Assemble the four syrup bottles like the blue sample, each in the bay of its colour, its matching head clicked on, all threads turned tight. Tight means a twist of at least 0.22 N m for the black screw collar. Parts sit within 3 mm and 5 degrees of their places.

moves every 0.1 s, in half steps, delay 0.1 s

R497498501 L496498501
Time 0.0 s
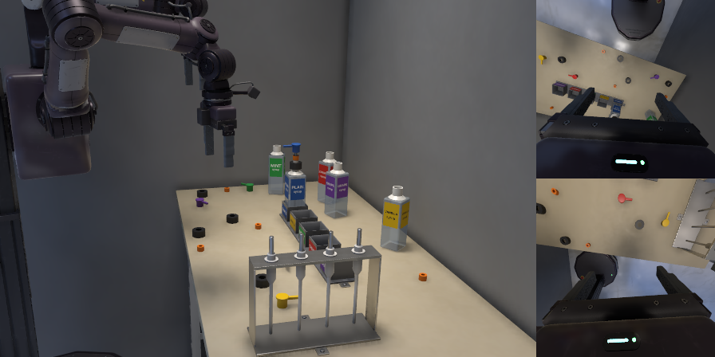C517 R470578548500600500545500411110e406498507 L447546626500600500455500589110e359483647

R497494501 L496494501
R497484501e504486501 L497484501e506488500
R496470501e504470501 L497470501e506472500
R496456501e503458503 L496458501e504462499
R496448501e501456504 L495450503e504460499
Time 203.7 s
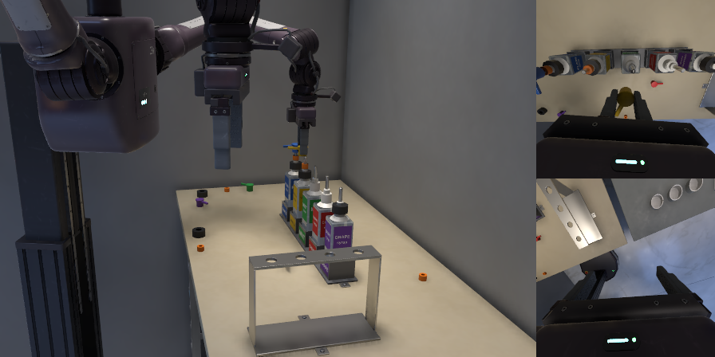C517 R484546435500600500492500400110e408466432 L524587614500600499531499405027e465500654

L512504592503444499500
L510514579502460501500
L506522548500478500500
L502522520500492500500
L499512504
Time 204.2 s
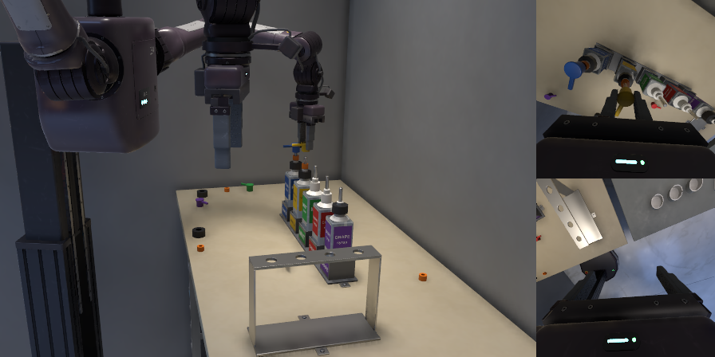C517 R485546435500600500492500400110e409466432 L526592629499600500555500416027e461505658

hold
hold
hold
hold
L498500499
L499500497
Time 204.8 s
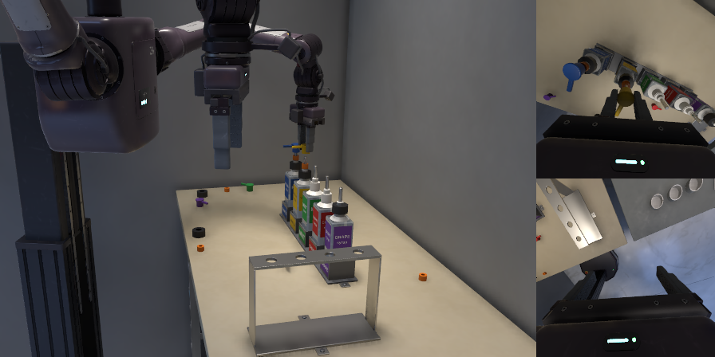C517 R484546435500600500492500400110e408466432 L526592629499600500555500416027e461505658

L499500497
L497500497
hold
hold
hold
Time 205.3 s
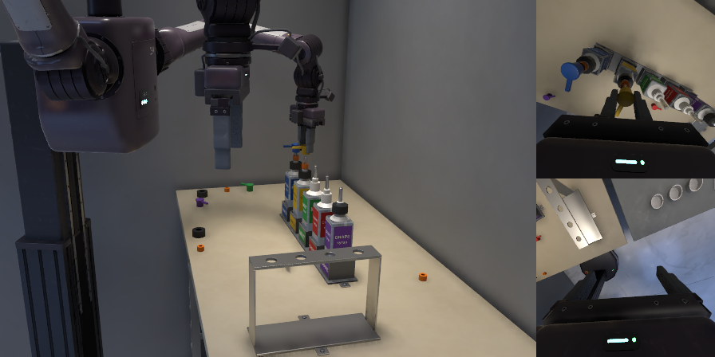C517 R484546435500600500492500400110e408466432 L526592628499600500554500416027e461505658

hold
hold
hold
hold
hold
hold
L497496501
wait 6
L496504499
L494510498500498500500
L496518501
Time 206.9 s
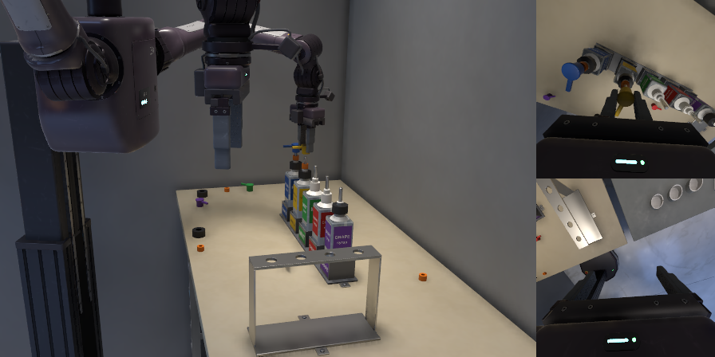C517 R484546435500600500492500400110e408466432 L526593628499600500555500416027e461505658

L497522501
L498522499
L498522499
L496520499
L496526501
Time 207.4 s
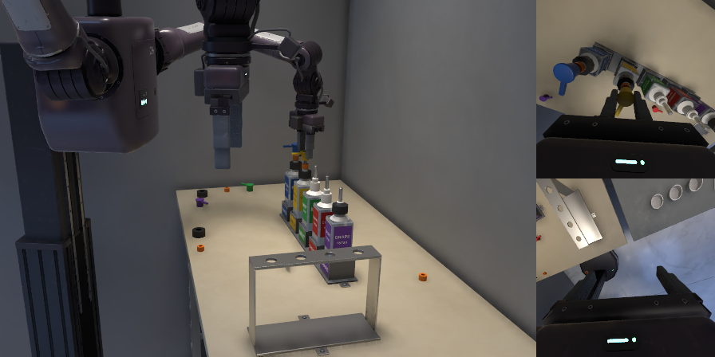C517 R484546435500600500492500400110e409466432 L526597628500600500555500417027e462507658

L497532501
L496534501
hold
hold
L495524503
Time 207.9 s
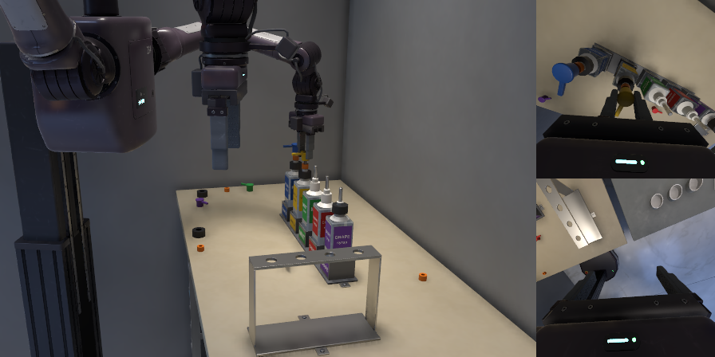C517 R484546434500600500492500400110e409466432 L526597628501600500555500417027e462507657

L495512503e501496498
L495502503
L496492501
L494490500
L494488500
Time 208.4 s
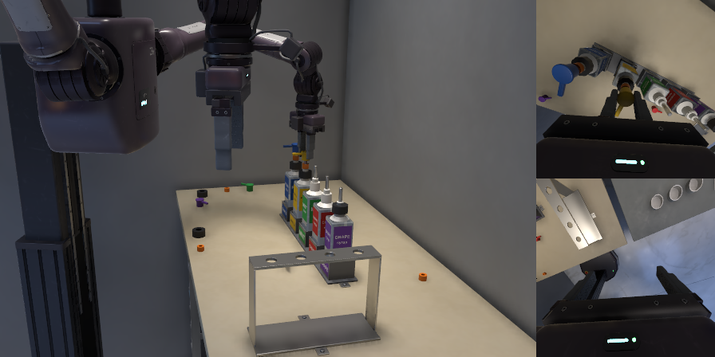C517 R485546435500600500492500400110e409466432 L526597628500600500555500417027e461506658

hold
hold
hold
hold
hold
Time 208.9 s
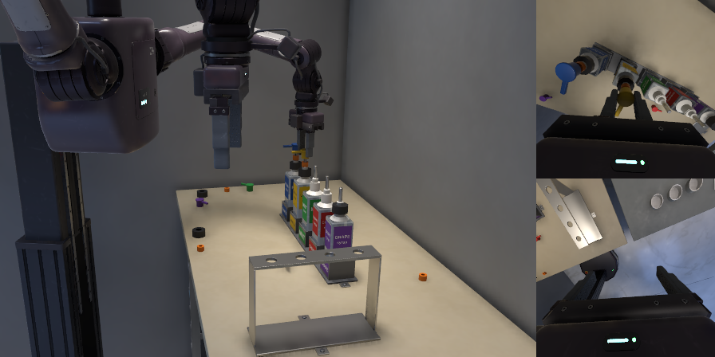C517 R484546435500600500492500400110e408466432 L526596628500600499555500417027e461506658

hold
hold
L496502499
L496506499
L496506501
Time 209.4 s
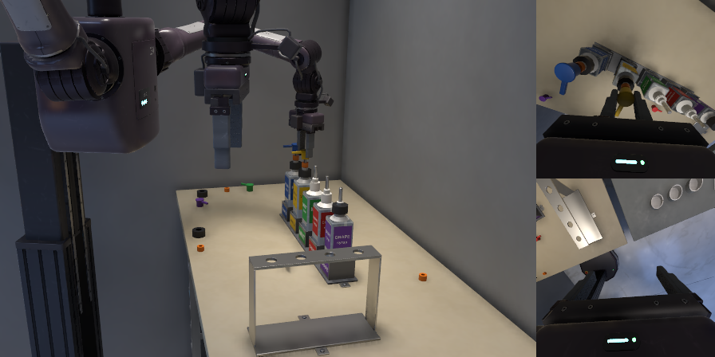C517 R484546435500600500492500400110e408466432 L526597628500600499555500417027e461506658

hold
hold
hold
L498498499502500501517
hold
hold
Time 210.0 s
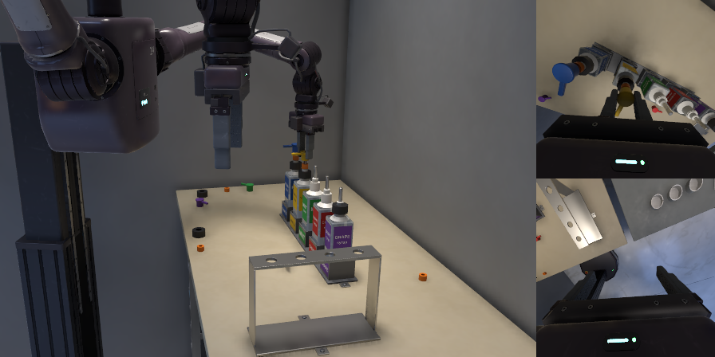C517 R484546435500600500492500400110e408466432 L526597628500600500555500417027e461506658

hold
hold
hold
L496490501
L496476501
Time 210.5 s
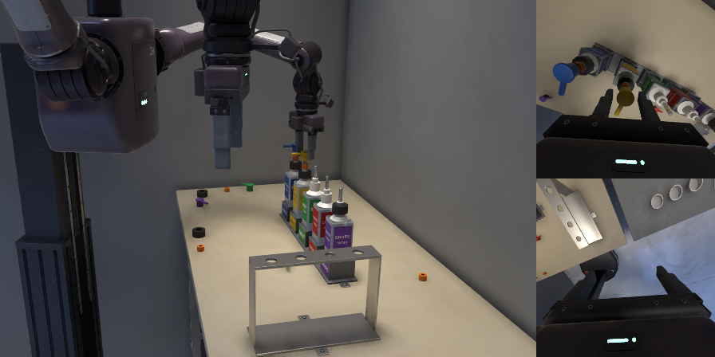C517 R484546435500600500492500400110e408466432 L525596628500600500555500417044e461506658

L501452503
L504428506
L512424523
L522442549e506474489
L525470573e507480490
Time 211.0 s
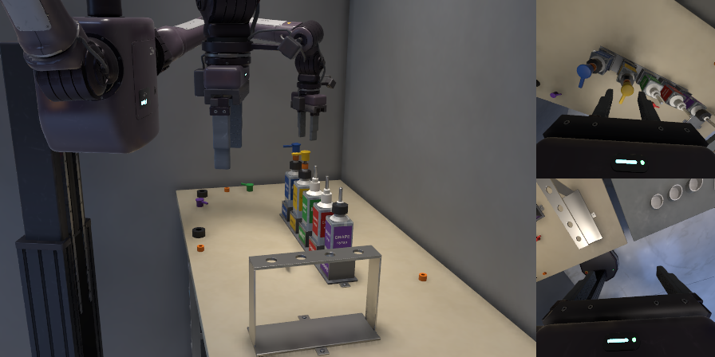C517 R484546435500600500492500400110e408466432 L529580634500600500555500417044e460501657

L517498590e503496497
L504520598e496512505
L489534599500500500500e493518510
L478540594
L468544586
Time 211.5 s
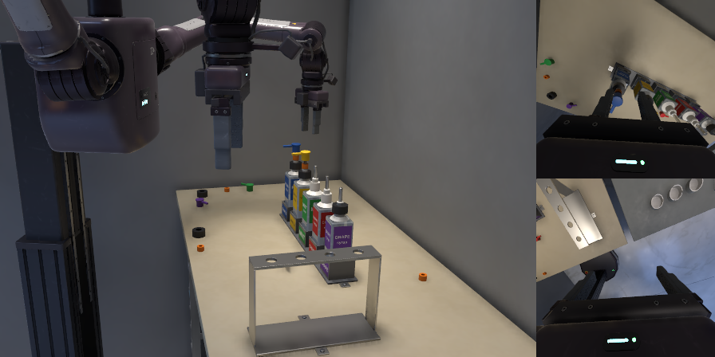C517 R485546435500600500492500400110e408466432 L530586659499600499555500417044e457503660

L459548581
L453550575
L445554566
L439556558e457542524
L434560548e453544523
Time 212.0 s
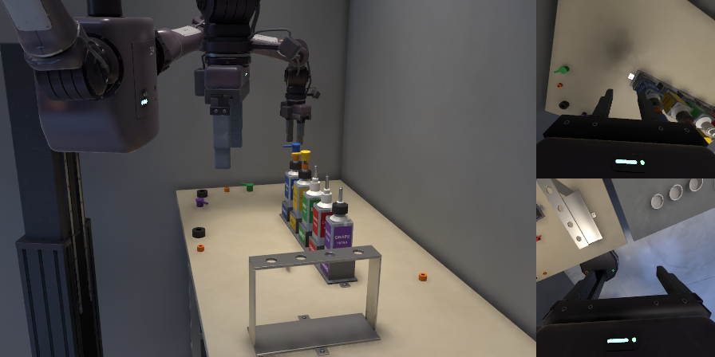C517 R484546435500600500492500400110e408466432 L517601680499600500555500417044e447513666

L431566539e449538521
L442570523e462530513
L455572511e479522508
L470560503e493514502
Re504498501 L485540500e502508501
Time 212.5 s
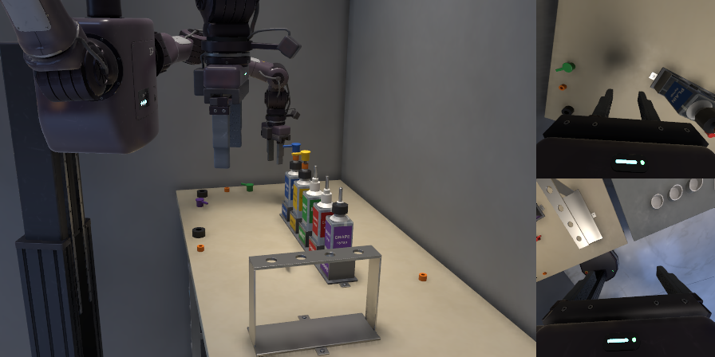C517 R484546435500600500492500400110e409467433 L503621686499600500555500417044e438521670

L494522498
hold
L499498497
hold
hold
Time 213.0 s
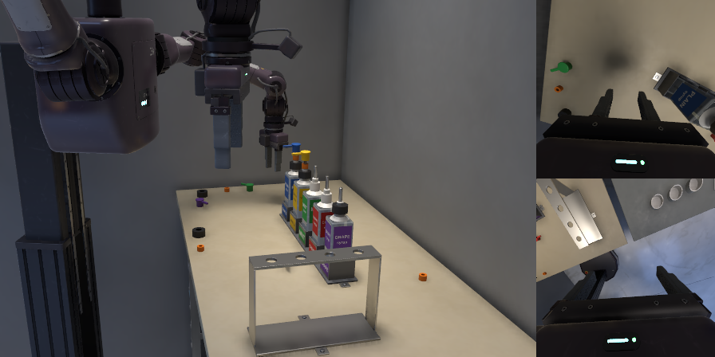C517 R484546435500600500492500400110e409466433 L503623686499600500555500417044e438521670

hold
hold
L501496498
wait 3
B500499504
B501495517
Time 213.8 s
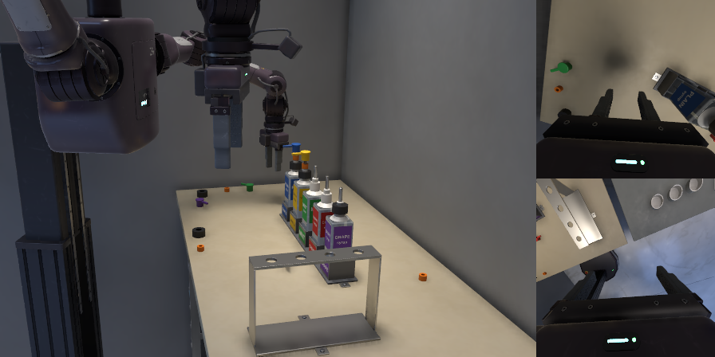C517 R485546435500600500493500400110e409466432 L502623686499600500556500417044e438521670

B503489535
L497498497 B505484550
B505482559
B505481562
B505483558
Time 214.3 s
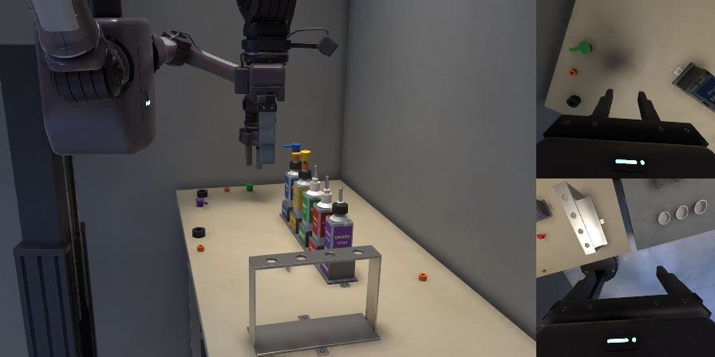C517 R503546443500600500509500400110e431467428 L479623694499600500568500427044e415521666

B504486548
B503490534
B501495516
hold
hold
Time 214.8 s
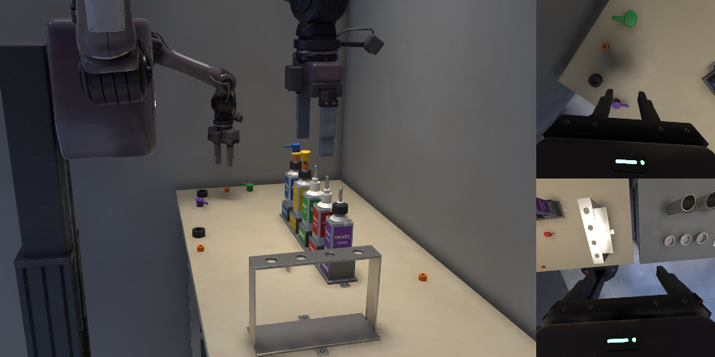C517 R516546452500600500522500402110e444466428 L459623697500600500577500437044e403521663

hold
hold
hold
hold
hold
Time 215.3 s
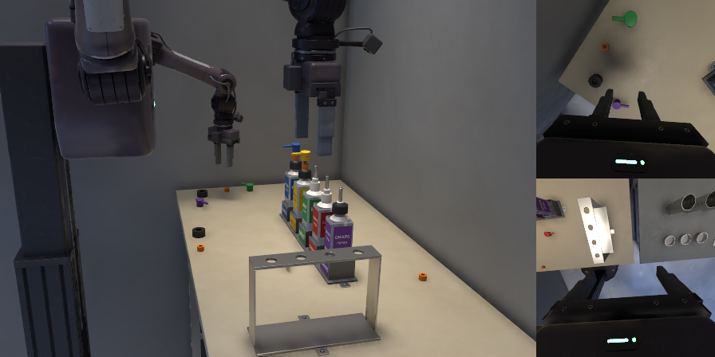C517 R516546452500600500522500402110e444466428 L460623698499600500577500437044e403521663

hold
L487504502500500500511
L474512509
L452522520
L435532527500498500500
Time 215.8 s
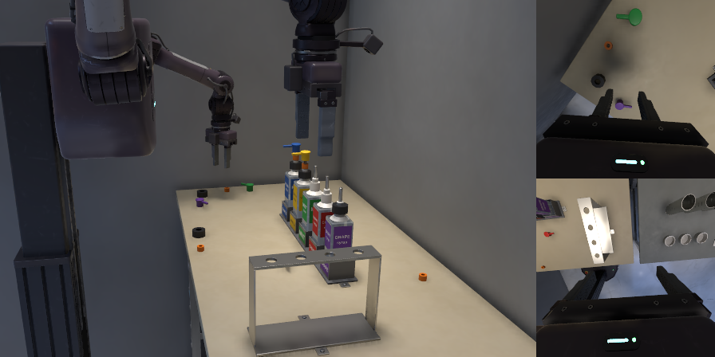C517 R516546452500600500522500402110e444466427 L452627701499600500577500437055e401522663

L427544531
L429550530
L446556523
Re506500502 L466556514e518516502
L484544505
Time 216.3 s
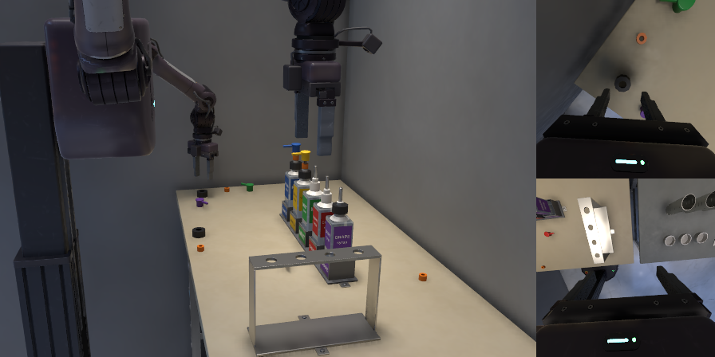C517 R516546452500600500522500402110e444467427 L439641708499600499578500437055e400525662

L490532499500498500500
L497514497
hold
hold
hold
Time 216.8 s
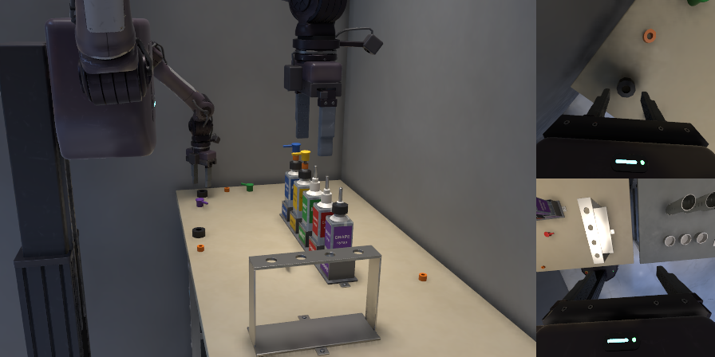C517 R516546452500600500522500402110e444467427 L438645708499600499578500438055e402526663

L501504498
L501514498
L499522497
L499524497
L499524497
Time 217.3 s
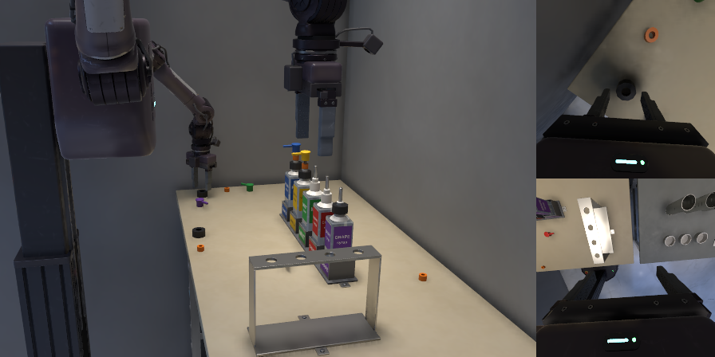C517 R516546452500600500522500402110e444467427 L438649708499600499578500438055e405528663

L499524497
L498520499
L499514497
L499506497
hold
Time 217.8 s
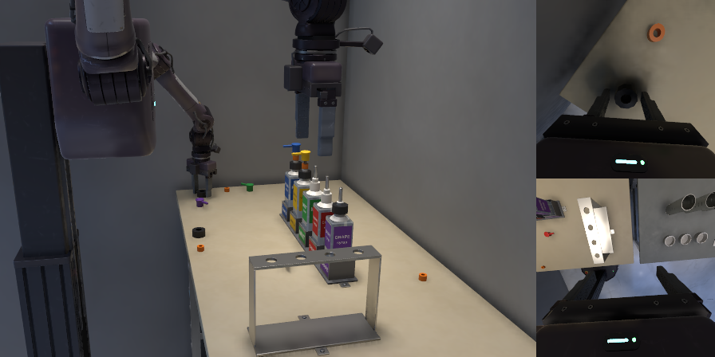C517 R516546452500600500522500402110e444467427 L438654708499600499578500438055e409531662

hold
L499498497503500499476
hold
L499498497500500500500
hold
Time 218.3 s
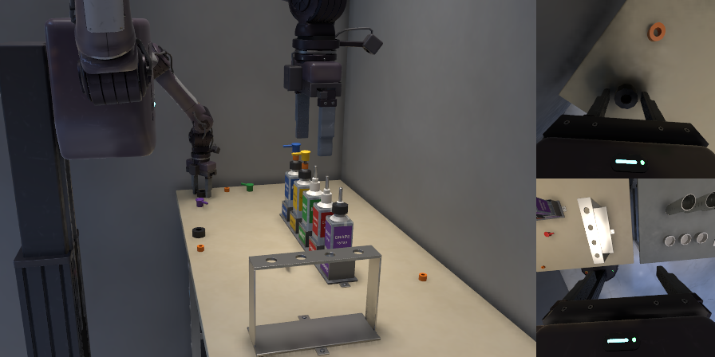C517 R516546452500600500522500402110e444467427 L438655708500600500578500438055e408531662

hold
hold
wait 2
L499494497
L501482498500500500490
L499464496
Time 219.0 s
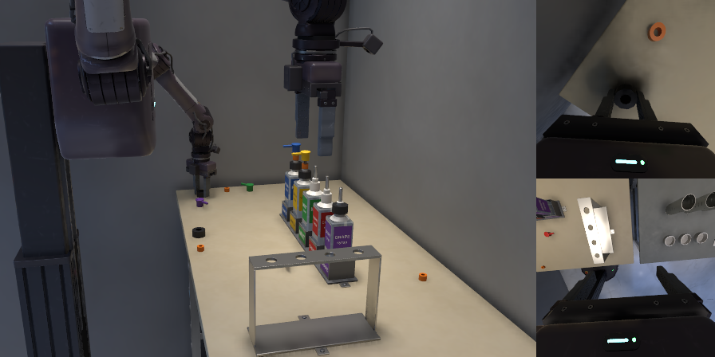C517 R516546452500600500522500402110e444467427 L438653708500600500578500438038e407530662

L497438482500498500500
L501418465
L508418442500496500500
L518428424500492500500
L529438417499492502500
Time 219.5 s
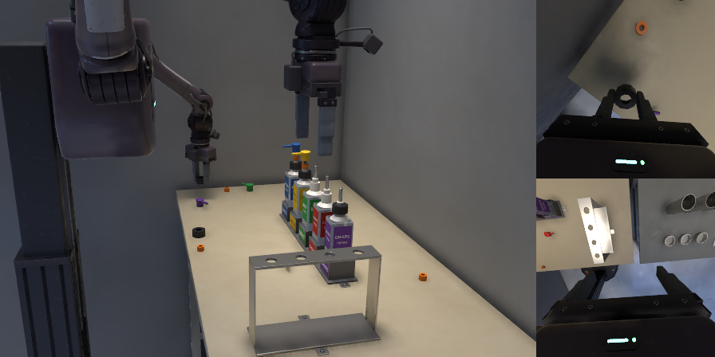C517 R516546452500600500522500402110e444467427 L440636698500600500580500440037e389523661

L536446415497492501500
L543452413498492499500
L547454414500492500500
L550454415500492500500
L552456416500492500500
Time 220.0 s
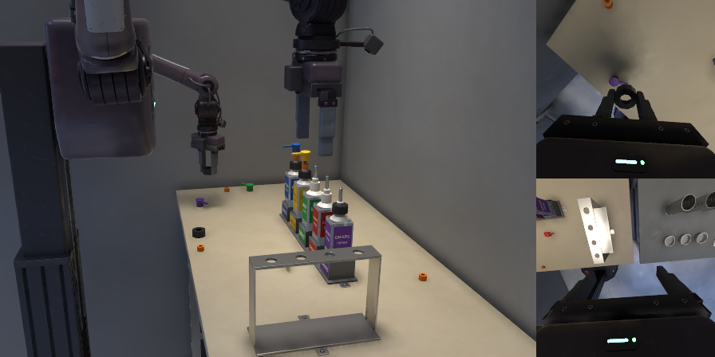C517 R516546452500600500522500402110e444467428 L451622675500600500584500446037e386522660

L554460417497492501500
L558462418497492501500
L561462421500494500500
L563460422500494500500
L562462423500492500500e573494509
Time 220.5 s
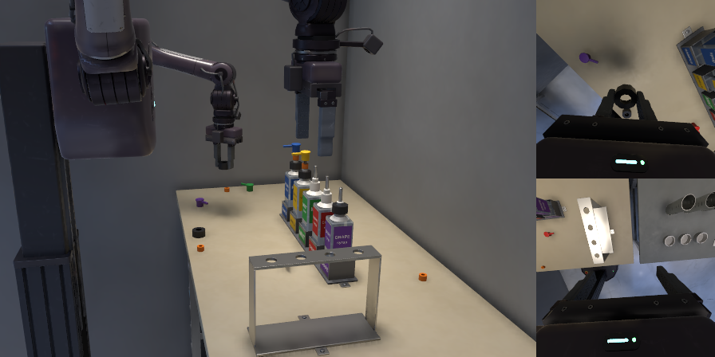C517 R516546452500600500522500402110e444467427 L467611653500600500588500452037e399522662

Re504498499 L564464424500492500500e583488504
L566464427500492500500e587484497
L569464428498492499500e594474490
L571464428498492499500e595462484
L573464431500492500500e598450475
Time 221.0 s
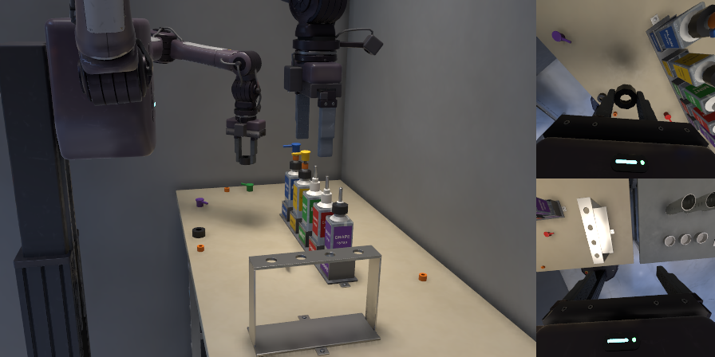C517 R516546452500600500522500402110e444467427 L486601633500600500591500459037e423516661

L574466433500492500500e598442464
L577468437500492500500e595438453
L580470440500494500500e589440445
L582470442501494498500e585456439
L584472447499492497500e579474437
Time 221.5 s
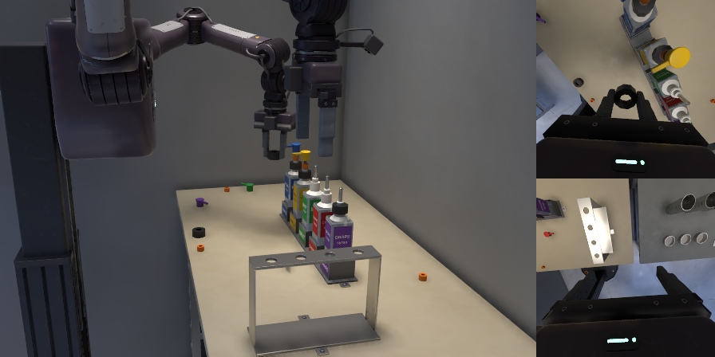C517 R516546452500600500522500402110e444467427 L507593615499600500594501466037e448501647

L587478452498492499500e578490433
L584490460500494500500
L574502471501496498500
L549512486
L521518499
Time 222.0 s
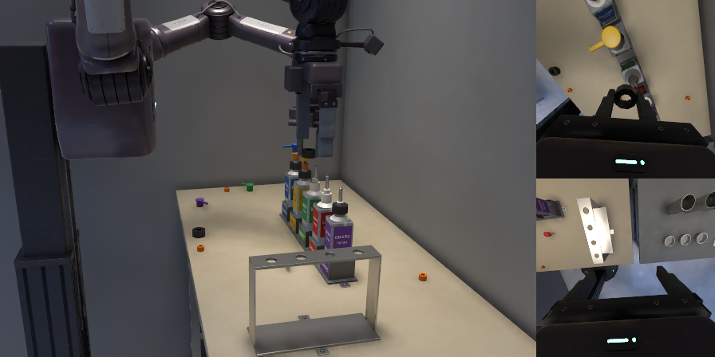C517 R516546452500600500522500402110e444467427 L530590603499600500596501471037e465501632

L505512504
hold
hold
L496500501
hold
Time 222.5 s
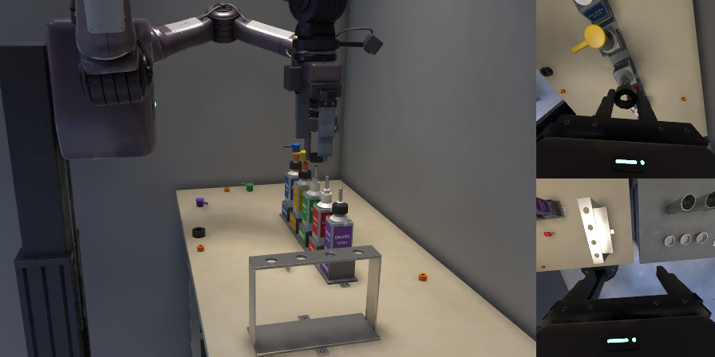C517 R516546452500600500522500402110e444467427 L532592603500600500596500471037e466502631

hold
hold
hold
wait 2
L494498504
hold
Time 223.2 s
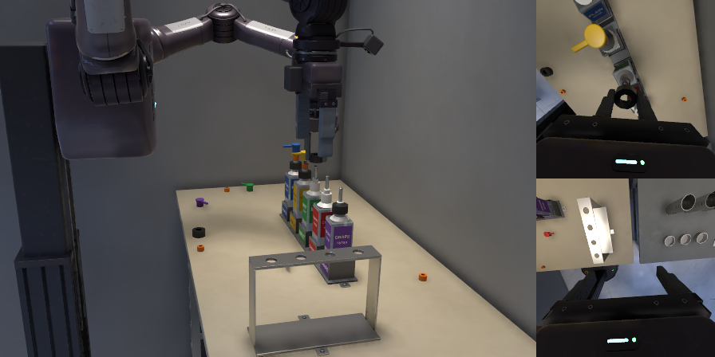C517 R516546452500600500522500402110e444467427 L532592604500600500596500471037e465502631

hold
L497500501
hold
hold
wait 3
L496508501
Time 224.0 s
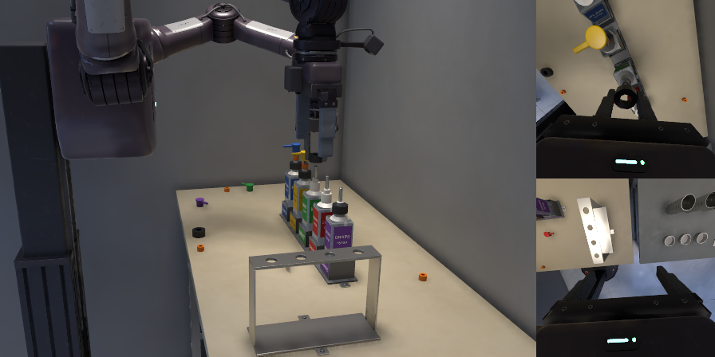C517 R516546452500600500522500402110e444467427 L532593604500600500596500471037e465502631

L496518499500498500500
L496524501
L497526501
L497530501
L497530501
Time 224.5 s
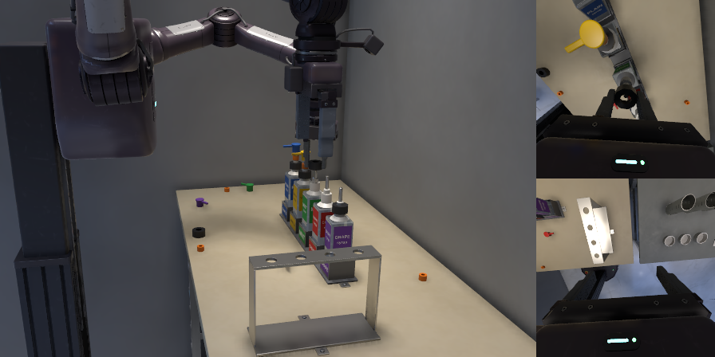C517 R516546452500600500522500402110e444467427 L531599604500600500596500472037e466505631

L496528501
L496526501
L497520501
L497514501
L497506501
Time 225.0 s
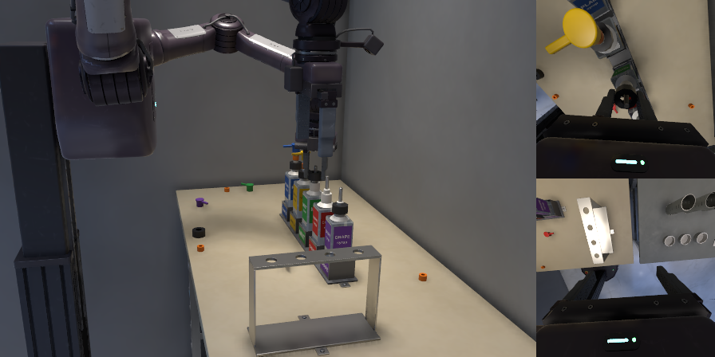C517 R516546452500600500522500402110e444467427 L531606604500600500596500472037e467509631

hold
hold
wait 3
L497502501
hold
L497504501
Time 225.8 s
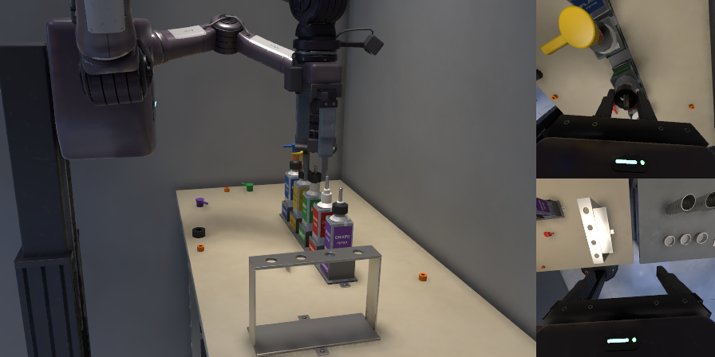C517 R516546452500600500522500402110e444467427 L531607604500600500596500472037e467509631

hold
L497504501
L497504501498492499500
L497502501498454499500
L497502501500414500500e505518497
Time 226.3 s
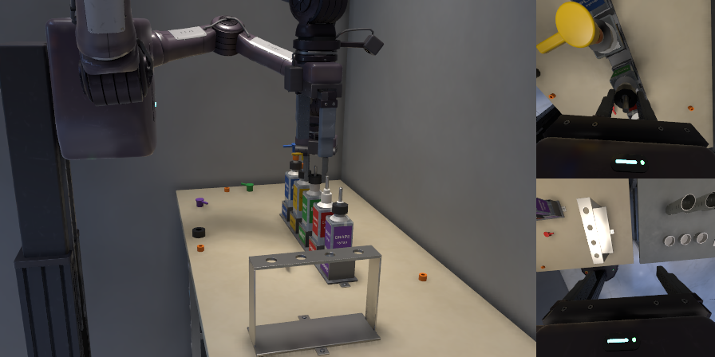C517 R516546452500600500522500402110e444467427 L532608604500600499600500496037e467511632

L497502503500396500500
L497502501500392500500
L497502501500392500500e503514499
L497502501500394500500e503506497
L497500501500394500500e504498495
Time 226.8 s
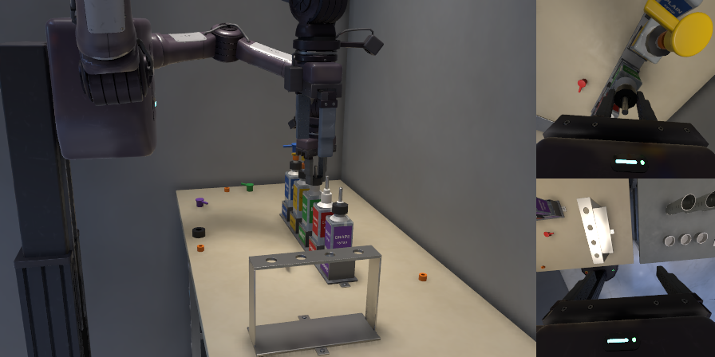C517 R516546452500600500522500402110e444467427 L532609604501600500556500583037e467515633

L497502503500406500500
L497500501498484499500
L497502501498564499500e505486491
L497502501500600500500
L497502501500606500500
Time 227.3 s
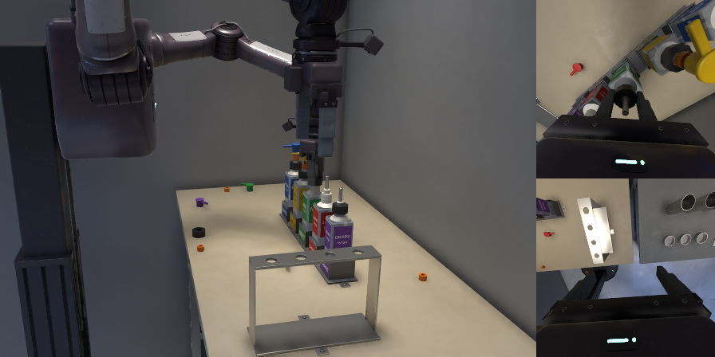C517 R516546452500600500522500402110e444467427 L532609604500600499575500566037e467512632

L497502501500608500500
L496502501500608500500
L496502501500608500500
L496502501500606500500
L495502503500606500500e505494491
